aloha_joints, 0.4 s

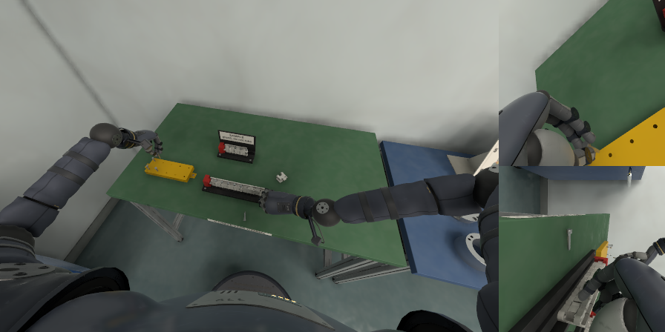R joints 76 39 -128 116 -36 -24 44, 430 -28 50, 72 25 -65, -33 95 0, 25, tips 14 19 125, 15 74 126, 7 44 74, -10 41 66, -21 39 59. L joints 17 56 -17 92 53 -56 4, 557 435 90, 2 4 -100, -99 12 -2, 0, tips 15 -40 125, 24 -57 126, 7 -53 125, -10 -41 61, -21 -40 55. Torso joints 768. Base. Head 7 54. Camera 123 8 651, 59 7 -80, 12 -99 0
[0.294, 0.980, -0.293, 1.601, 0.918, -0.974, 0.072, 0.00, 0.015, -0.040, 0.125, 0.024, -0.057, 0.126, 0.007, -0.053, 0.125, -0.010, -0.041, 0.061, -0.021, -0.040, 0.055, 1.332, 0.683, -2.240, 2.020, -0.637, -0.415, 0.761, 0.26, 0.014, 0.019, 0.125, 0.015, 0.074, 0.126, 0.007, 0.044, 0.074, -0.010, 0.041, 0.066, -0.021, 0.039, 0.059, 0.768, 0.000, 0.000, 0.000, 0.115, 0.936]

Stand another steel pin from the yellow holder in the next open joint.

[0.293, 0.980, -0.292, 1.601, 0.918, -0.974, 0.072, 0.00, 0.015, -0.045, 0.123, 0.023, -0.053, 0.125, 0.007, -0.051, 0.124, -0.010, -0.042, 0.061, -0.021, -0.040, 0.055, 1.370, 0.693, -2.264, 2.058, -0.607, -0.433, 0.737, 0.30, 0.015, 0.016, 0.125, 0.015, 0.077, 0.126, 0.007, 0.044, 0.075, -0.010, 0.041, 0.066, -0.021, 0.039, 0.060, 0.769, 0.000, 0.000, 0.000, 0.115, 0.936]
